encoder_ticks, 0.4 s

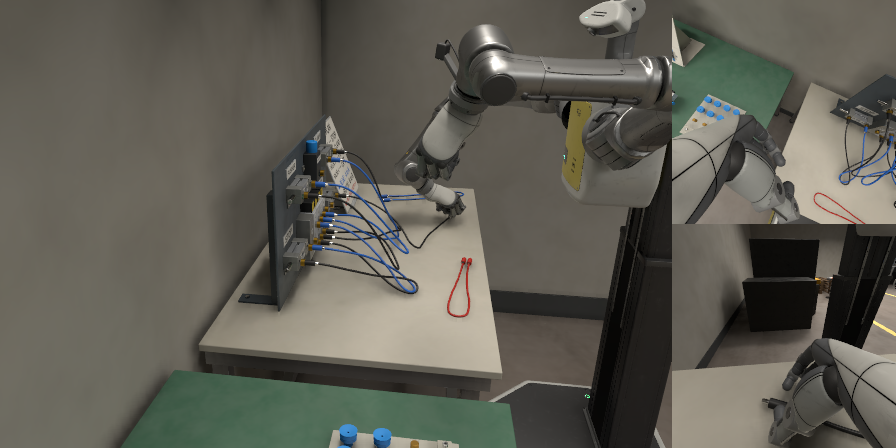R joints 71 59 -116 79 -68 87 58, 406 -431 23, -21 -52 -83, -93 38 0, 12, tips 16 31 122, 18 70 124, 7 47 80, -11 44 71. L joints 43 117 -44 87 -46 80 -133, 458 502 463, -12 -74 -66, -60 -48 64, 12, tips 16 -31 122, 18 -71 124, 7 -47 80, -11 -43 71. Torso joints 744. Base. Camera 471 1555 759, 16 -91 -37, -99 -17 0
2855,2724,730,2948,1269,3034,2707,12,16,31,122,18,70,124,7,47,80,-11,44,71,2533,3379,1548,3041,1528,2957,533,12,16,-31,122,18,-71,124,7,-47,80,-11,-43,71,744,0,0,2048

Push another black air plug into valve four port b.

2832,2710,730,2923,1263,3019,2694,12,16,31,122,18,71,123,7,47,80,-11,43,71,2533,3379,1549,3041,1528,2957,533,12,17,-31,122,18,-70,124,6,-47,79,-11,-43,71,744,0,0,2048
